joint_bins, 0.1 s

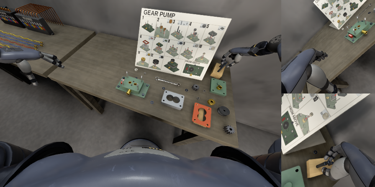R joints 82 64 -86 53 111 -54 -38, 627 -538 965, 0 0 -100, 94 34 0, 20, tips 15 29 124, 24 64 125, 6 64 125, -10 40 66, -21 39 60. L joints 77 102 -64 121 106 -64 -10, 400 399 1093, 0 0 -100, -87 50 0, 96, tips 15 12 123, 21 -106 124, 4 -106 125, -13 -107 122, -28 -104 102. Torso joints 709. Base. Head 1 58. Camera 119 1 1405, 52 1 -85, 2 -100 0

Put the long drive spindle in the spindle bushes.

126 127 129 126 129 129 127 54 128 128 128 128 128 128 128 128 128 128 128 128 128 128 128 128 128 128 128 128 128 128 255 128 128 128 128 128 128 128 128 128 128 128 128 128 128 128 128 128 128 128 128 128
